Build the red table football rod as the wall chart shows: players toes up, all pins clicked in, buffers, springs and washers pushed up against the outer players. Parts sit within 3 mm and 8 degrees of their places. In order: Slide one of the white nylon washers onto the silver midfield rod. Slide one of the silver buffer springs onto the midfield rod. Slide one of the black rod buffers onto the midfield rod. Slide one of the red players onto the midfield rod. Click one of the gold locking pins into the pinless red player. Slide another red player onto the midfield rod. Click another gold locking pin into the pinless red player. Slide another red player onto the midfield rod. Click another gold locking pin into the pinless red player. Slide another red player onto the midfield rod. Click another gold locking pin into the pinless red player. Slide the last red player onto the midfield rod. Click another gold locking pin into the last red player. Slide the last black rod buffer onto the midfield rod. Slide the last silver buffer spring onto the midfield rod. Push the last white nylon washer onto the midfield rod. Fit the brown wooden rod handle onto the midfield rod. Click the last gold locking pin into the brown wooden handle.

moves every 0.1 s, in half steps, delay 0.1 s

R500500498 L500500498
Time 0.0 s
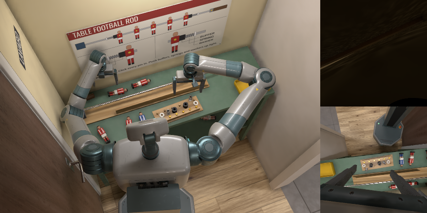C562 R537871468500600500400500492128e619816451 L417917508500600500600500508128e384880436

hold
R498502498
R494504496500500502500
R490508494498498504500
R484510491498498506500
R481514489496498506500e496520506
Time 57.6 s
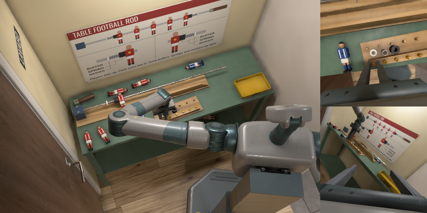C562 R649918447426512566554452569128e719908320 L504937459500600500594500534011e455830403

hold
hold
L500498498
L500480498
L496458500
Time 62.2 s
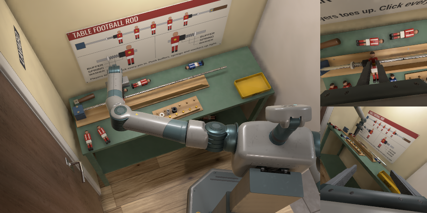C562 R649918447426512566554452569128e719908320 L440925489500600500594500534022e457832410

L500474492
L495458480
L481462445502494500500
L465482406502490500500
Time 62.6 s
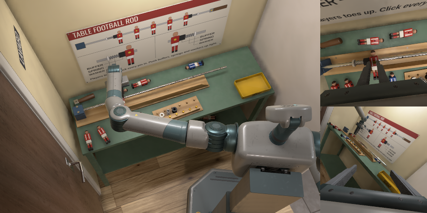C562 R649918447426512566554452569128e719908320 L439920487500600500594501535022e456830407

L452506375500484500500
L447520361500482498500
L447528357500480498500
L445530357500478498500e498448414
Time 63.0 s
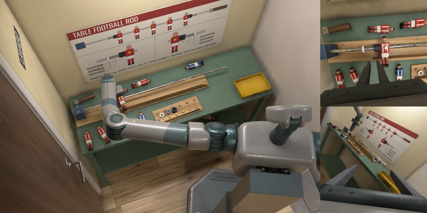C562 R649918447426512566554452569128e719908320 L430922466500600500590500543022e454821392

L445532355500478500500e500456424
L447534357500478500500
L451536367500482500500
L456540382500486500524
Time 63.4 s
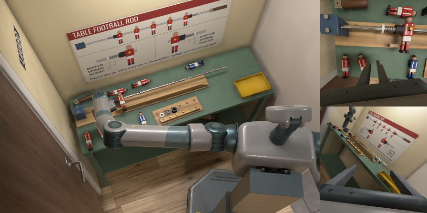C562 R649918447426512566554452569128e719908320 L423927446500600500585500553022e454815383

L468546414
L479548447
L491536474498498500500
hold
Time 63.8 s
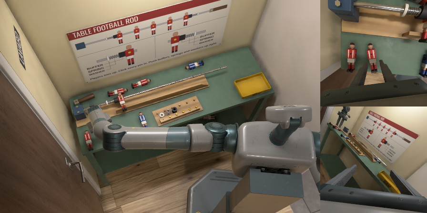C562 R649918447426512566554452569128e719908320 L418934433500600501583499557046e454813378

hold
L502502498
hold
hold
hold
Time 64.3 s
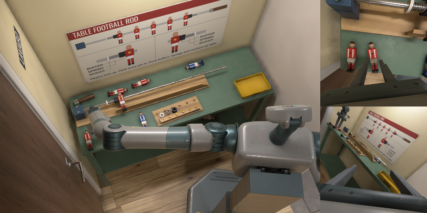C562 R649918447426512566554452569128e719908320 L417936432500600500582500557046e454814379

hold
L502498500
hold
hold
L502500500
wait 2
L502510500
L502522502
L502532502
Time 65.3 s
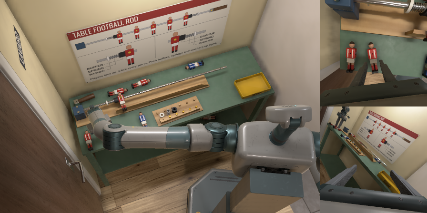C562 R649918447426512566554452569128e719908320 L417937432500600500582500557046e454815380

L502536502
L500536500
L500534498
L500524500
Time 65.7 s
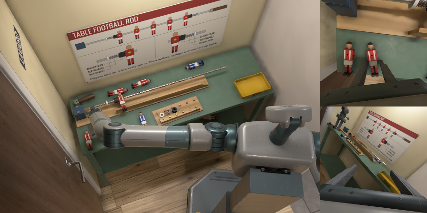C562 R649918447426512566554452569128e719908320 L417942433500600500582500557046e454817382

L502514500500500500460
L502504500500500502460
L502500498502500502462
hold
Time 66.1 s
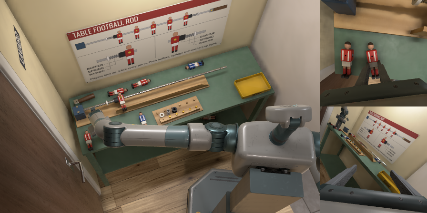C562 R649918447426512566554452569128e719908320 L417945433500600500582500557027e454818384

L500494500
L502472500500500500500
L502440502
L508396504
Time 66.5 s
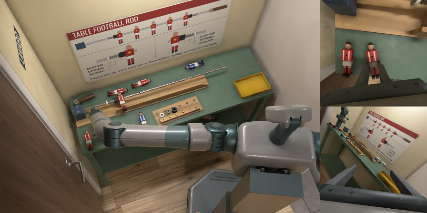C562 R649918447426512566554452569128e719908320 L417943433500600500582500557027e454818383

L516364507e509444436
L533346516500502500500e513438431
L551346525
L580366542500504498500
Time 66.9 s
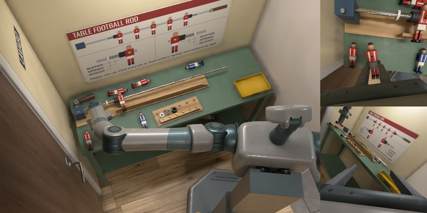C562 R649918447426512566554452569128e719908320 L420922434499600500582500557027e455809374

L605394557500506498500
L629434570
L642466577500506498500
L650488582500506498500
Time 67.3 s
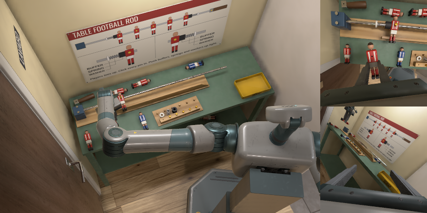C562 R649918447426512566554452569128e719908320 L437906443499600500584500555027e457802369

L652496584500506498500e487538551
L652498584500506500500
L652498584500506500500
L652498584500506500500
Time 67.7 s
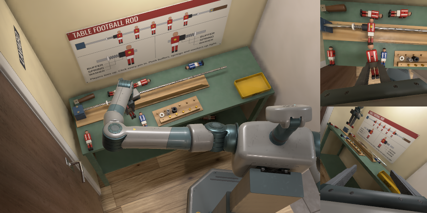C562 R649918447426512566554452569128e719908320 L461905457500600500586501552027e455806377

L654498584500506498500
L654498584500506498500
L652498584500506498500
L652498584500506500500
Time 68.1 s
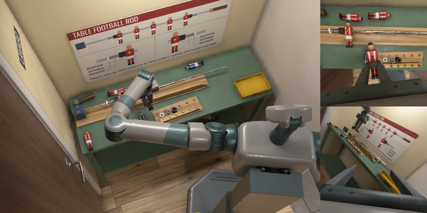C562 R649918447426512566554452569128e719908320 L485905470500600499587500549027e454818392

L652500584500506500500
L654500584502506500500
L654498584
L652498584502506500500e569580648
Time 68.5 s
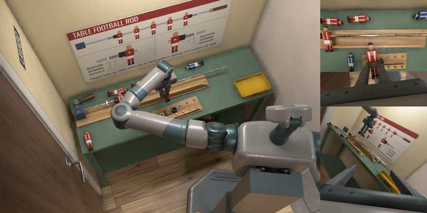C562 R649918447426512566554452569128e719908320 L509905484500600499589501546027e458834413

L652498584500506500500e581570648
L652498582500506500500e593558647
L654498582500506500500e603548643
L652498582500506500500e609544634
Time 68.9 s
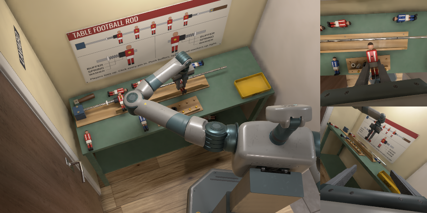C562 R649918447426512566554452569128e719908320 L533905497500600499590501544027e470846437

L652498582502506498500e618536626
L652498582502506498500
L652498582502506500500
L654498582502506500500e631490607
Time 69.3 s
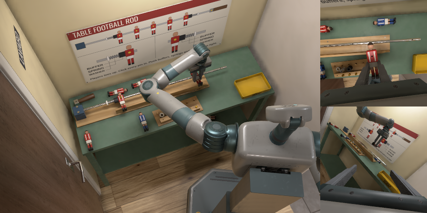C562 R649918447426512566554452569128e719908320 L557905511500600498591500541027e489852458

L654498582502506500500e635480599
L652496584502506500500e640478589
L650498582502506498500e646484579
L650502582
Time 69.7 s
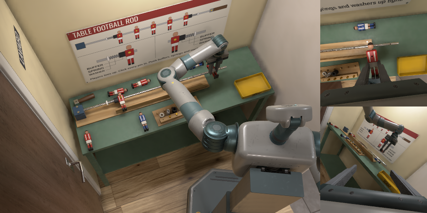C562 R650918447426512566554452569128e719908320 L582905525500600498593501537027e511851475

L648510581502504498500
L640536577502504500500
L627564568504504500500
L598596551
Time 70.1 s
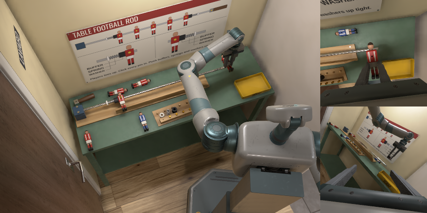C562 R650918447426512566554452569128e719908320 L605908538500600497594501535027e536850486

L564616535
L533614520
L514596509
L502562502
